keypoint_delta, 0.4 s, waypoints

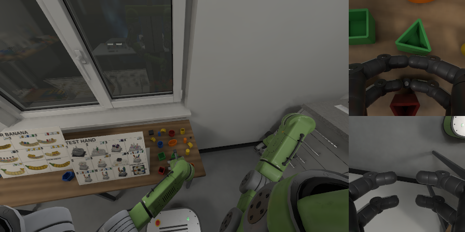R 492 613 299, 0 100 0, -94 0 -35, 23, tips 18 -19 131, 18 19 130, -18 19 130, -18 -19 130. L 4 780 317, -16 84 52, 95 0 30, 0, tips 19 8 130, 18 -5 130, -18 -13 130, -18 13 130. Base. Camera 802, 0 73 69, 100 0 0

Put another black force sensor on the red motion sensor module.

R499500500506500501498500498t500500500i500500500m500500500r500500500 L500472498500500500500500500t500498499i500502499m500503499r500497499 B500500500
